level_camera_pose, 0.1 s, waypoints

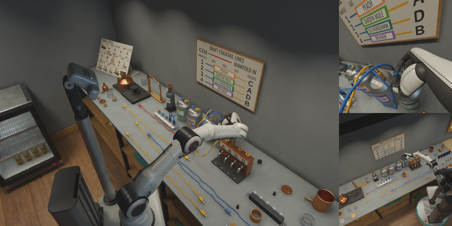R 291 1027 1217, -53 61 58, 71 -6 70, 1, tips 25 52 154, 25 84 157, 9 64 89, -15 61 79, -31 60 72. Base. Camera 2029, -4 61 79, 100 6 0
R573757554447561558571494570001t500500500i500500500m500500500r500500500l500500500 B500500500

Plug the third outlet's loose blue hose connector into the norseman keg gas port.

R572758554446561559571495570000t505530483i507468480r500499500l501500500
